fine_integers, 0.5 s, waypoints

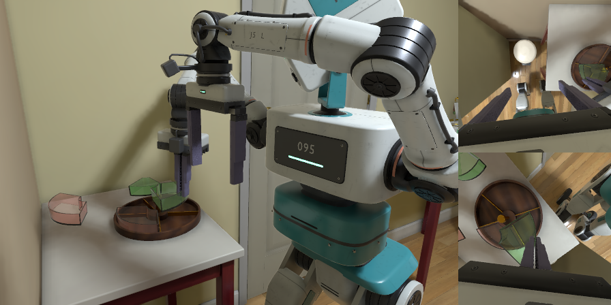R 319 -273 122, 2 -4 -100, -51 86 -5, 5. L 369 -48 262, 0 0 -100, 0 -100 0, 128. Base. Camera 724 454 471, -59 -76 -28, -79 61 0
31854,-27345,12237,-8365,30159,-748,465,36937,-4835,26181,-31414,16,4,12800,0,0,0

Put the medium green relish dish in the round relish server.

30916,-27541,12188,-4807,30970,-790,0,36947,-4828,26147,-31416,10,8,12800,10,7,5
